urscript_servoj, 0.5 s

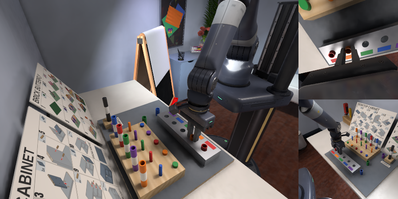R joints -39 47 95 0 38 19, 394 270 63, 0 0 -100, 34 -94 0, 19. Torso joints 546. Base. Camera 613 640 471, -14 -84 -52, -98 18 -3
servoj([-0.6780, 0.8232, 1.6602, 0.0012, 0.6590, 0.3259])
rq_move(210)
set_torso([0.546])
set_base([0.000, 0.000, 0.0000])

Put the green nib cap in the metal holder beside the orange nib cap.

servoj([-0.6678, 0.8330, 1.6218, 0.0003, 0.6887, 0.3119])
rq_move(179)
set_base([0.000, 0.000, 0.0001])
